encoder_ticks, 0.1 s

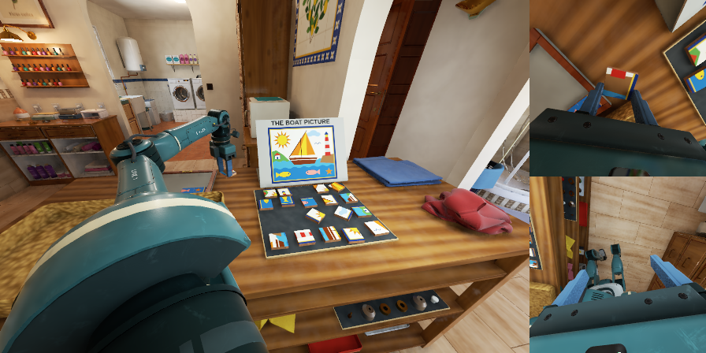R joints 161 36 -125 90 -37 107 -137, 357 -214 398, 0 0 -100, 0 -100 0, 110. L joints 83 96 -75 67 -92 97 -16, 290 699 98, 0 0 -100, 21 -98 0, 49. Torso joints 348. Base. Head 57 30. Camera 79 76 441, 47 73 -50, 84 -55 0
3885,2463,630,3067,1622,3262,494,110,2993,3138,1189,2815,997,3157,1861,49,348,0,0,2048,2696,2389

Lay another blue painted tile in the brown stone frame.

3885,2461,631,3064,1623,3265,493,110,3030,3164,1159,2775,988,3161,1987,43,346,0,0,2048,2696,2389
